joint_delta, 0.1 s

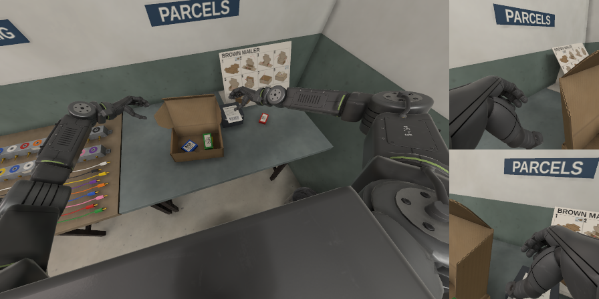R joints 74 58 -97 89 123 -5 -2, 616 -200 201, 17 65 -74, 96 7 28, 50, tips 13 8 104, 17 71 105, 3 71 105, -11 71 102, -23 73 92. L joints 52 33 -44 56 109 -49 -25, 671 177 200, -1 -67 -74, -90 32 -28, 50, tips 13 -8 105, 18 -70 105, 3 -71 105, -11 -71 103, -23 -72 91. Torso joints 857. Base. Head -16 58. Camera 123 -21 661, 50 -14 -85, -27 -96 0

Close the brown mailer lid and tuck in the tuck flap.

R499500502500500499499501t500500500i500500499m500500500r500500500l500500500 L504496498497495502499501t500500500i500500500m500499500l500501500 B500500500
